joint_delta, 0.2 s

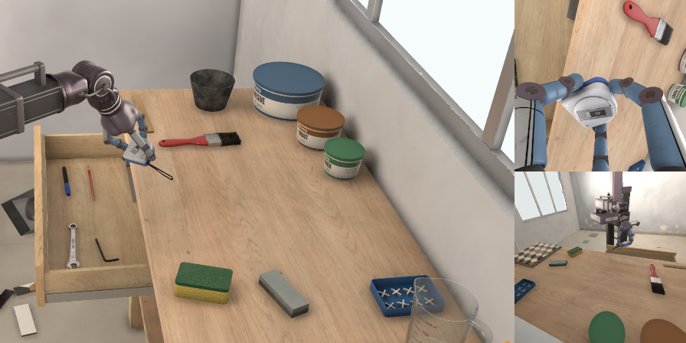R joints -81 78 78 0 -56 44, 165 724 991, 9 55 -83, 77 49 41, 56, tips 0 -32 146, 15 11 147, -48 29 147. Torso joints 715. Camera 1149 -548 1935, -39 75 -53, 85 52 11

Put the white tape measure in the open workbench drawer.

R448497497507497587485t500515495i489493494m516488499 T501
